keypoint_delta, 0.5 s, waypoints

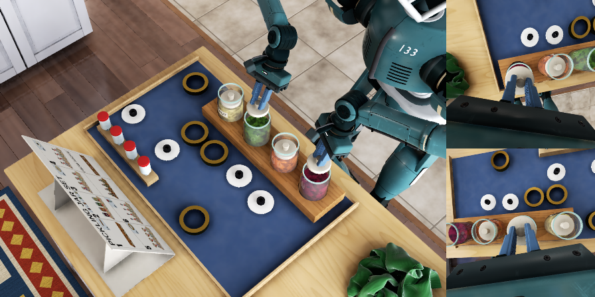R 66 1287 993, -29 91 -31, -73 0 68, 18. L 220 1286 808, -25 97 -7, -27 0 96, 18. Base. Camera 1497, -2 84 55, 100 2 0

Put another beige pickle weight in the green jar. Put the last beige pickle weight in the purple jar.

R500548500492500507507500493 L499548501503500490498500510 B500500500
